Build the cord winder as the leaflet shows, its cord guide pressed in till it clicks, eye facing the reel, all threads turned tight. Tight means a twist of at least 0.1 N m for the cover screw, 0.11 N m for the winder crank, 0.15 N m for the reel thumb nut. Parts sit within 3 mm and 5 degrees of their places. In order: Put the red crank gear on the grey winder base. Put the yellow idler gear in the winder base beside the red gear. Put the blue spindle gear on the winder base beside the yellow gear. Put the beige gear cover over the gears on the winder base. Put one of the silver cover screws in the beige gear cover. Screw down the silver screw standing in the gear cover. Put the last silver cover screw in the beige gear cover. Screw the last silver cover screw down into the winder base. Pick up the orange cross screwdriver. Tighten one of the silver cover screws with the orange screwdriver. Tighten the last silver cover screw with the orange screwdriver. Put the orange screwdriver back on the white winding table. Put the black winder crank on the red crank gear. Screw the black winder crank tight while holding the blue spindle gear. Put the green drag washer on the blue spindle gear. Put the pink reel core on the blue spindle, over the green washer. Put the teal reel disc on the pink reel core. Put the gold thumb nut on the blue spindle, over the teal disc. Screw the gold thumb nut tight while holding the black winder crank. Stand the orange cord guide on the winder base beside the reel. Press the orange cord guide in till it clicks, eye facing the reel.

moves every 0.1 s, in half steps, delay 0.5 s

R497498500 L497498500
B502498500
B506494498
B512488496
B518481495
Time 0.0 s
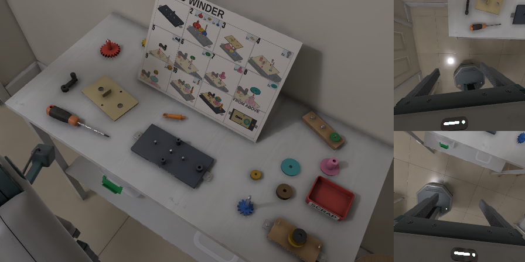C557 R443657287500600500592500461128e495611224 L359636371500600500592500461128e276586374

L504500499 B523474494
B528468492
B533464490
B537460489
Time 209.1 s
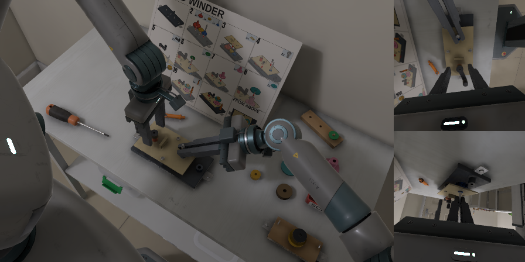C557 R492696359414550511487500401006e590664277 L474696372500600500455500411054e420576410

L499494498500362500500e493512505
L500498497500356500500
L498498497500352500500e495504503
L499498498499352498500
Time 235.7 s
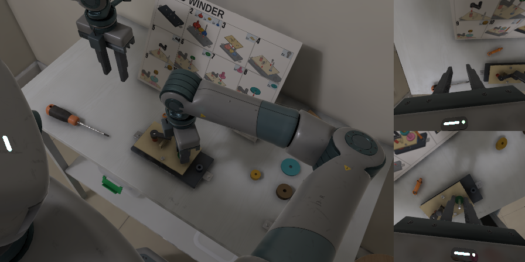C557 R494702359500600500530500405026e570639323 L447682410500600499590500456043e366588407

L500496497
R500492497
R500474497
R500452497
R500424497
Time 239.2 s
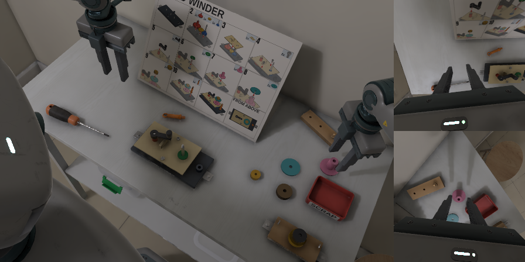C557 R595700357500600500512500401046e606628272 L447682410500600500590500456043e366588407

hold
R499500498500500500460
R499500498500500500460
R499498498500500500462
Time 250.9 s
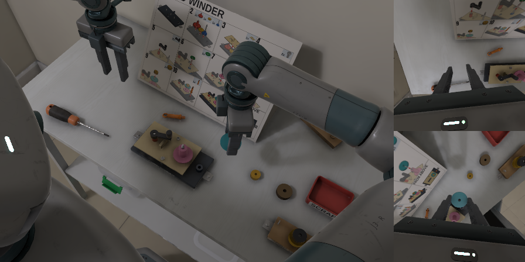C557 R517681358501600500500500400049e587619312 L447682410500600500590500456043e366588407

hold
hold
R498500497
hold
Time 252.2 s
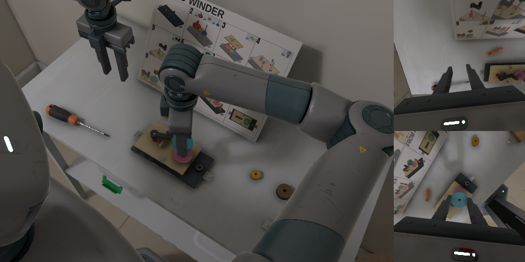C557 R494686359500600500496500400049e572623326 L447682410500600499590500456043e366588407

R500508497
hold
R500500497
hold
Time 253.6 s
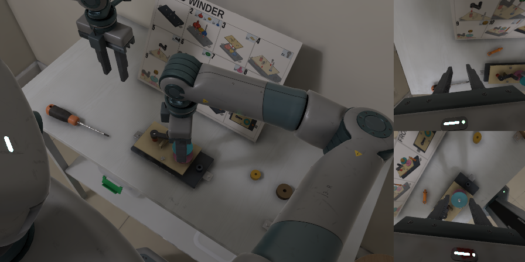C557 R494691359500600500496500400062e571627326 L447682410500600499590500456043e366588407

R575452482500438500500
R618470473500408500500
R649496469500392500500
R660522463500388500500
R662544462500390500500
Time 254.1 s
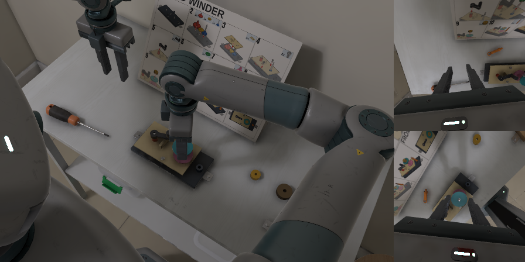C557 R495687359500600500499500400053e572624326 L447682410500600499590500456043e366588407

R651564465500396500500
R637584470499404498500
R609592475499422498500
R575588482500446497500
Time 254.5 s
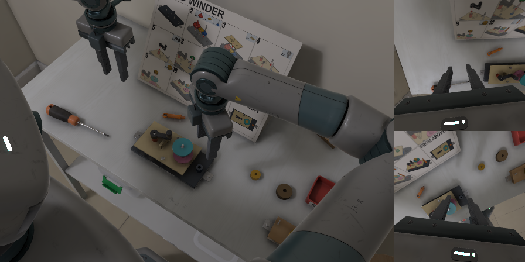C557 R515685355500600500549500413053e587620311 L447682410500600499590500456043e366588407

R542566487502470499500
R517540493
hold
R502504499
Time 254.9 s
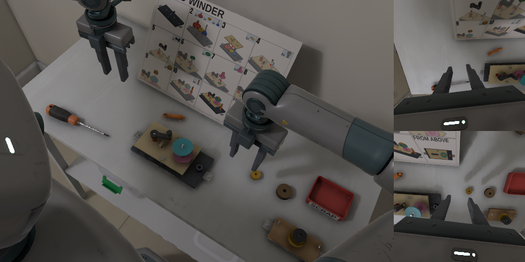C557 R537697351499600500586500449053e599625293 L447682410500600500590500456043e366588407

hold
hold
R500510497
R499522498e496506505
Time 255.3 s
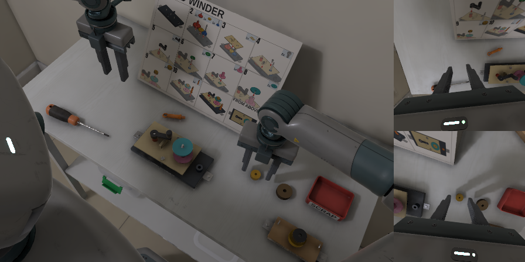C557 R542705349500600500592500461053e600629288 L447682410500600500590500456043e366588407

R499528498e495508506
R499526498e497510502
R500518497
hold
hold
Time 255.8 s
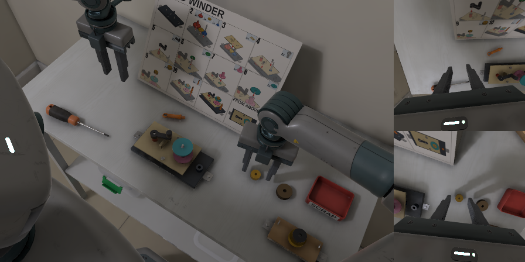C557 R542706349500600500592500461053e600629288 L447682410500600500590500456043e366588407

R500498500500500500460
R500498500500500500460
R500498500500500500460
R500498497500500500490
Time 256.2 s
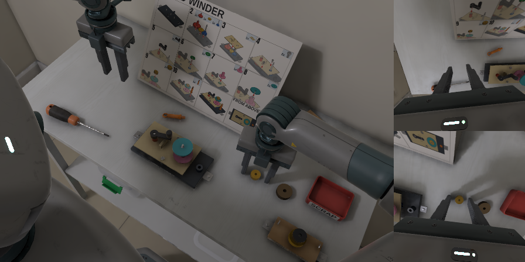C557 R542710349500600500592500461053e600630288 L447682410500600500590500456043e366588407

R500498497500500500490
R500498497500500500490
hold
hold
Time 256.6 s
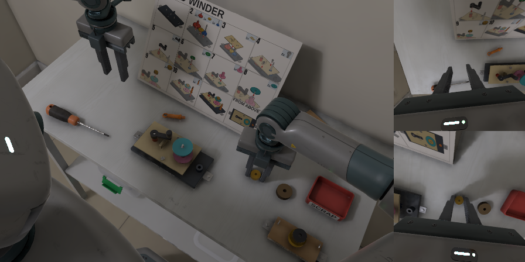C557 R542710349500600500592500461024e600631288 L447682410500600500590500456043e366588407

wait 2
R499478498500498500500 L511498480495486503460
R494456499500492500500 L523496457486472505460
R478422503500474500500 L543492426474446508460
R457400505500454500500 L559488400461424508489e564494518
R429390511500434500500 L572484383452404504500
R405394515500418500500 L578484377446394499500
R385408520500406500500 L581484379443388491500
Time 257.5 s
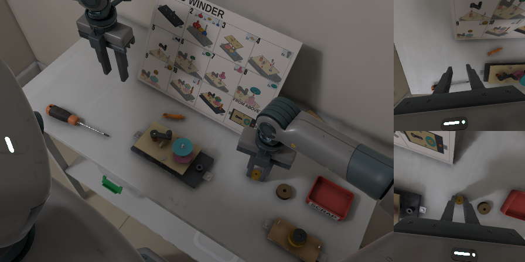C557 R542709349500600500592500462024e600629288 L448682409499600498591500459026e368588408

R371422525500400500500 L582488387442388484500e463542496
R361438524500394500500 L581498399446388475500e443550489
R356452525500392500500 L576512413452394470500
R358472524500390500500 L559528434463416472500
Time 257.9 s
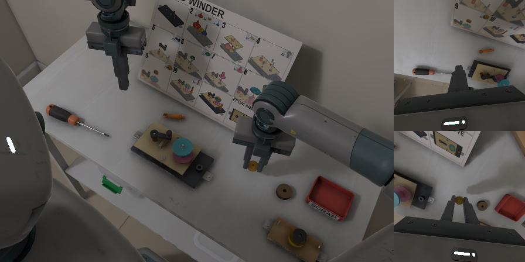C557 R535695351500600500599500486024e598620296 L457680394501598478600499499000e376588410

R370492523500396500500 L539542455477444477500
R402514517500420500500 L522548475488470486500
R438528509501450502500 L511548488
R468526503501474502500 L504534492
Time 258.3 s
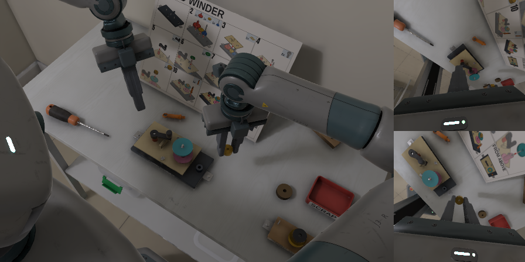C557 R513682355500600500589500546024e586613314 L471680376533585459579499562000e369595410

R487516499 L503518493499498498500
hold
hold
hold
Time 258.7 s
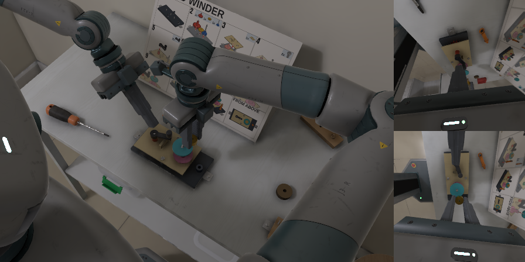C557 R495683359501600499558500582024e573614326 L476687371550577461561500579000e365601409

hold
hold
R502506499 L502506499
R502516499 L500514497
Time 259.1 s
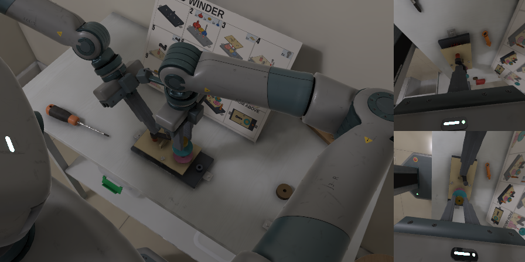C557 R493685359500600500554500584024e572615327 L476690370551577461561500579000e365603409

R502522499 L502518496
R502524499 L502516496e511504505
L502510496
R500510497
hold
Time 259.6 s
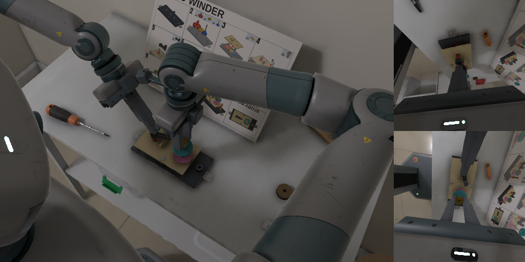C557 R493686359500600500554500584024e572616327 L476691370551577461561500579000e366604409

hold
R500504497500546500500
R500504497500592500500
R500504497500630500500
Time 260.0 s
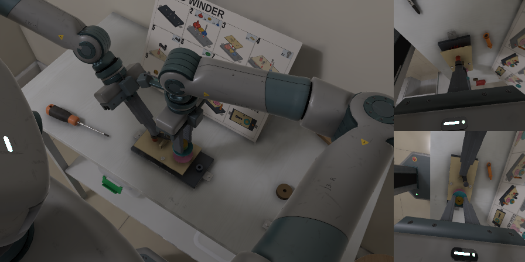C557 R494688359500600500554500584024e572618327 L476692370551576461561500580000e366604410

R500504497500644500500
R500504497500650500500
R500504497500652500500
R500504497500652500500
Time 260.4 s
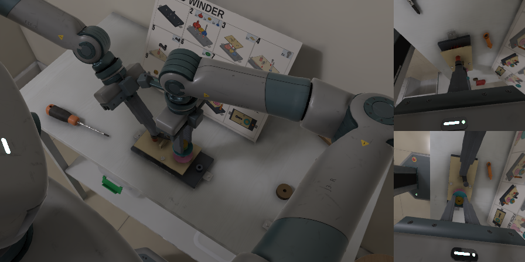C557 R494688359500600500562500578024e572619327 L476692370551576461561500579000e366604410

R500504497500652500500e499518498
R500504497501652502500
R500504497501654502500
R499504498501654502500
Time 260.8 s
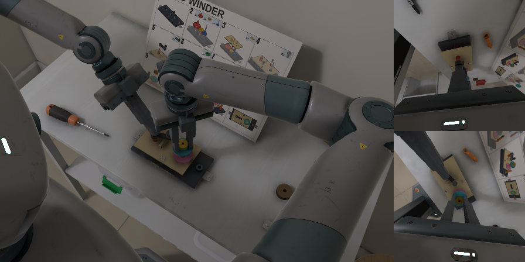C557 R494688359500600500599500514024e572621327 L476692370551576461561500579000e366604410

R499504498500654500500
R499504498500652500500
R499504498501652502500
R500504497501652502500
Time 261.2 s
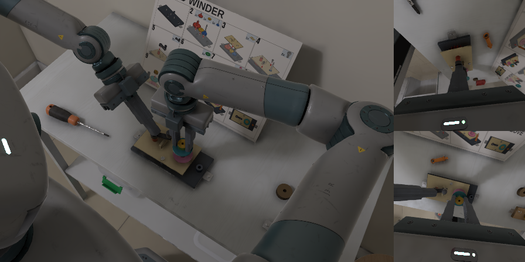C557 R494688359500600500578500438024e572624326 L476692370551576461561500579000e366604410

R500504497501654502500
R500504497501654502500
R499502498501654502500
R499502498500652500500
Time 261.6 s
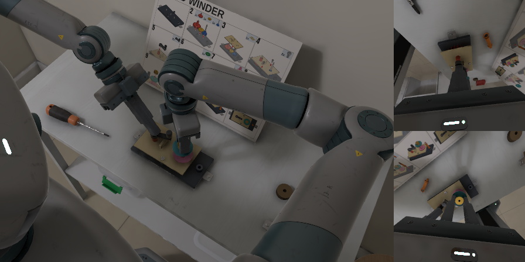C557 R494689359501600500508500400024e571628326 L476692370551576461561500579000e366604410

R499502498500652500500
R499502498500652500500
R500502497501654502500
R500502497501654502500
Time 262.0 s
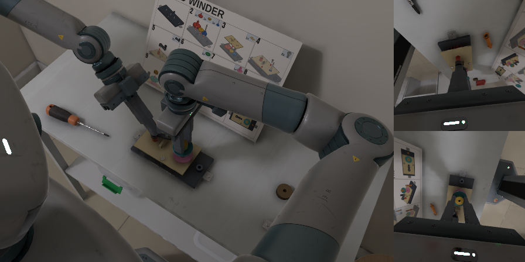C557 R494689359500600500432500426024e571632325 L476692370551576461561500579000e366604409

R502502499501654502500
R502502499500654500500
R499502498500652500500
R499502498500652500500
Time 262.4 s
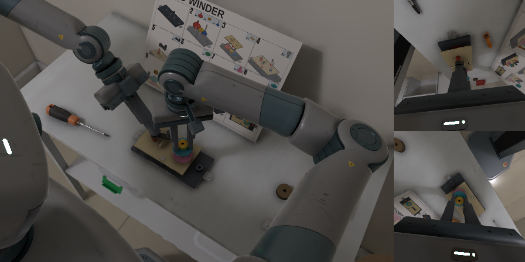C557 R494689359500600500400500499024e569637325 L476692370551576461561500579000e366604409

R500502497500646500500
R500502497500608500500
R500502497500564500500
hold
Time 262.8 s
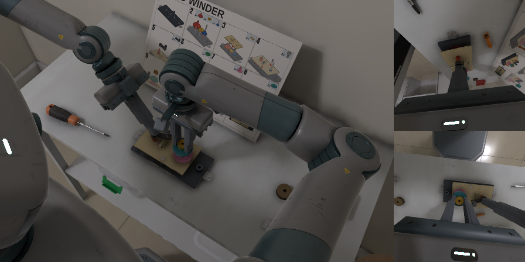C557 R494689359500600500431500573024e568642324 L476692370551576461561500579000e366604410

hold
hold
hold
R500502497500500500512
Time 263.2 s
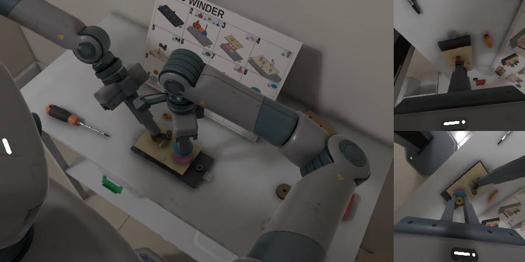C557 R494689359500600500498500600024e566647323 L476692370551576461561500579000e366604410

hold
hold
R502498499
R500498500500494500500
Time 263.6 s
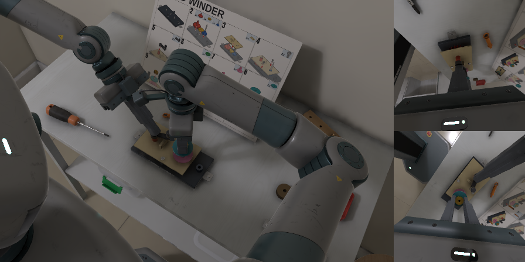C557 R494689359500600500502500600024e566647323 L476692370551576461561500579000e366604410

R500498500500456500500e521438509
R499498498500412500500e536382516
R502498499500376500500e536374516
R502498496500360500500
R502498496501354502500
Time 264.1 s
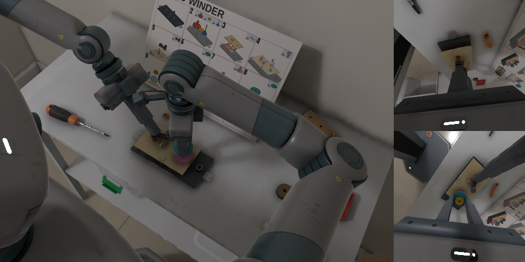C557 R494689359500600500502500600036e566647323 L476692370551576461561500579000e366604410

R502498496501352502500
R502498499500350500500
R500498497500350500500
R500498497500350500500
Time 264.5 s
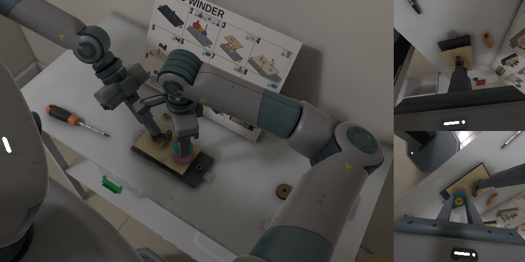C557 R493689359501600500458500591036e570631326 L476692370551576461561500579000e366604410

R500498497500350500500
R500498497500350500500
R502498499500350500500
R502498499500350500500
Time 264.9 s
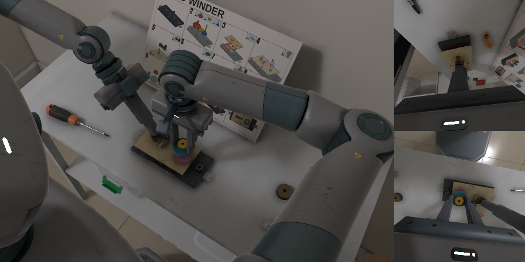C557 R494689359500600500403500523036e571626326 L476692370551576461561500579000e366604410

R502498499500350500500
R500500497500350500500e500478503
R500498497500350500500
R499498498500350500500
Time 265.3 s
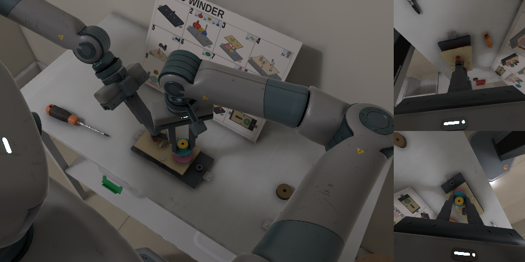C557 R494689359500600500411500454036e572623326 L476692370551576461561500579000e366604409

R500498497500350500500
R500498497500350500500
R502498499500350500500
R502498499500350500500
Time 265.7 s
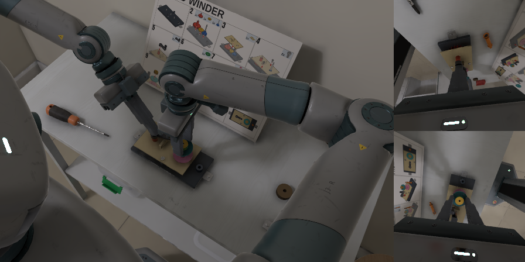C557 R494689359500600500472500404036e572620327 L476692370551576461561500579000e366604410

R502498499500350500500
R500498497500350500500
R500498497500350500500
R500498497500350500500
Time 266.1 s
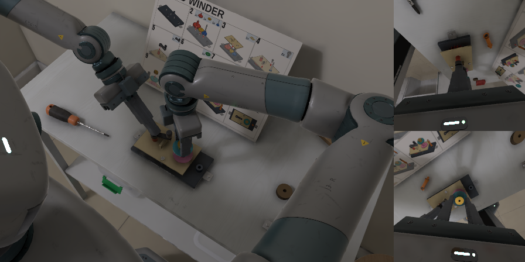C557 R494689359500600500551500414036e572617327 L476692370551576461561500579000e366604410

R500498497500348500500e495482503
R500498497500348500500
R500498497502356499500
R500500497502396499500
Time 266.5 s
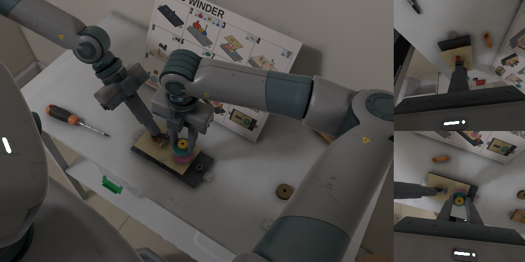C557 R494689359500600500597500478036e572615327 L476692370551576461561500579000e366604410

R502500499502440499500
R502500499500474500500
hold
R500498497
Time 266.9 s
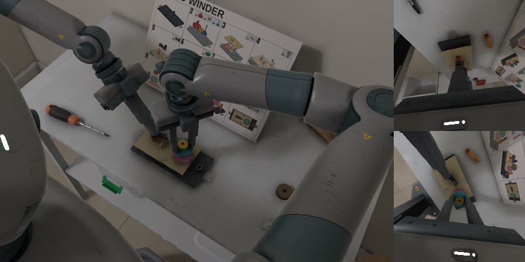C557 R494689359500600500583500556036e572612327 L476692370551576461561500579000e367603410

hold
hold
R500496497
R500496497500500500464
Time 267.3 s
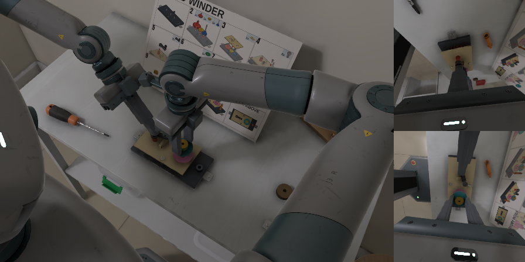C557 R494689359500600500558500581036e572612328 L476692370551576461561500579000e367603410

hold
R500496497
hold
hold
R500498497
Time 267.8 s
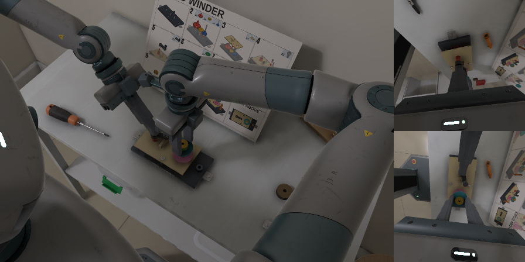C557 R494688359500600500558500582025e572611328 L476692370551576461561500579000e367603410

R500500497500508500500
R500500497500546500500
R500500497500590500500
R499498498500624500500
R499498498500640500500
R499498498500646500500
R500498497501650502500
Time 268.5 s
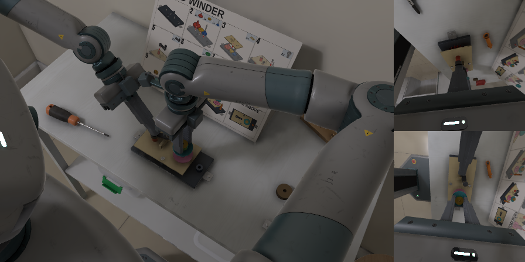C557 R494688359500600500563500578024e572611328 L476692370551576461561500580000e367603410

R500500497501652502500
R500500497501652502500
R500498497501650502500
R499498498500650500500e503516498
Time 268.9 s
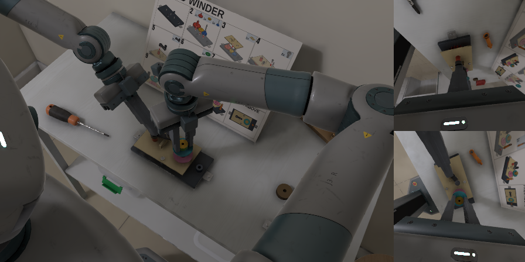C557 R494688359501600500596500529024e571614328 L476692370551576461561500579000e367603410

R499498498500650500500
R499498498501652502500
R499498498501652502500
R500498497501652502500
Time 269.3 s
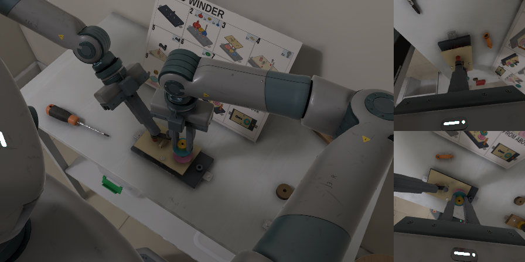C557 R494688359500600500587500450024e572617327 L476692370551576461561500579000e367603410

R500498497501650502500
R500498497501650502500
R500498497501650502500
R500498497501652502500
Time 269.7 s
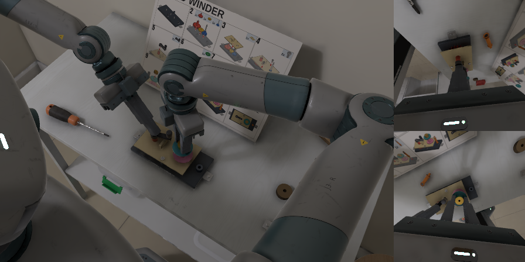C557 R494688359501600500524500403024e571619327 L476692370551576461561500579000e367603410

R499498498500652500500
R499498498500652500500
R499498498500650500500
R500498497501650502500
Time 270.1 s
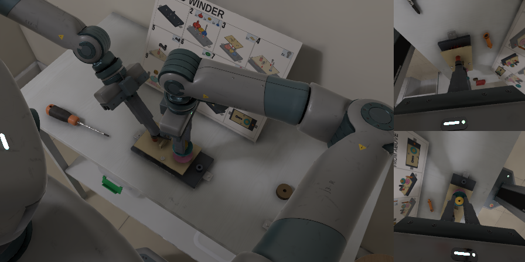C557 R494688359500600500445500416024e572623326 L476692370551576461561500579000e367603410

R500500497501652502500e500522493
R500500497501652502500
R500498497501652502500
R499498498500650500500
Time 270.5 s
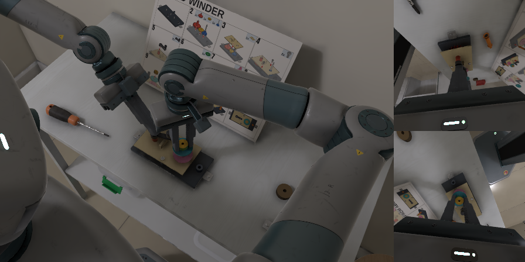C557 R494688359501600500400501493024e571627326 L476692370551576461561500579000e367603410

R499498498500650500500
R499498498500644500500
R500498497501606502500
R502498499501562502500
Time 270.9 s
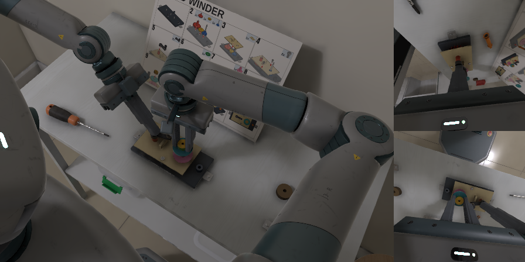C557 R494688359500600500420500560024e571631325 L476692370551576461561500579000e367603410

hold
hold
hold
hold
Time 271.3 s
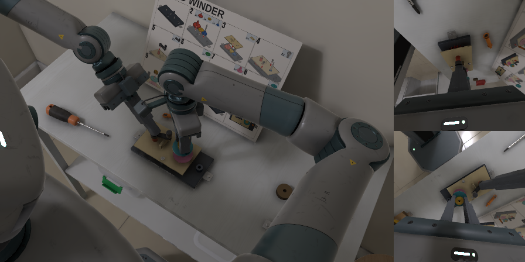C557 R494688359501600500487500599024e569635325 L476692370551576461561500579000e367603410

R500498497500500500511
hold
hold
hold
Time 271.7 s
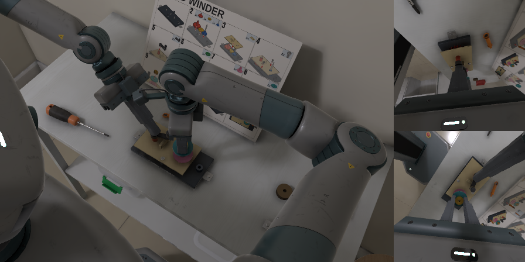C557 R494688359500600500505500600024e569636324 L476692370551576461561500579000e367603410

R500500497502492499500
R502500499502454499500
R500500500500410500500
R499498498500376500500
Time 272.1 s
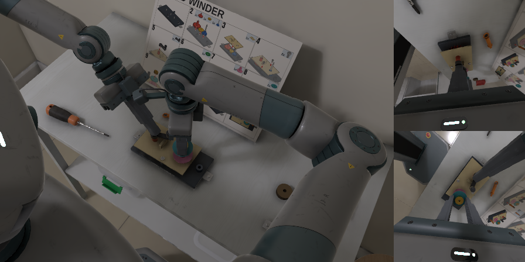C557 R494688359500600500505500600035e569636324 L476692370551576461561500579000e367603410

R500498497500360500500
R500498497500352500500
R502498499500350500500
R500498497500348500500
